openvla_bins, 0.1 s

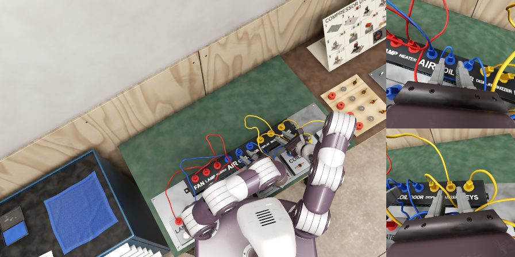R 403 38 1520, -45 -34 83, 77 -62 17, 30. L 240 126 1517, -46 -33 82, 76 -63 18, 30. Base. Camera 1554, -12 -39 -91

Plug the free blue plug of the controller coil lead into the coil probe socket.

134 132 115 133 127 133 81 126 129 115 130 123 122 81 128 128 128
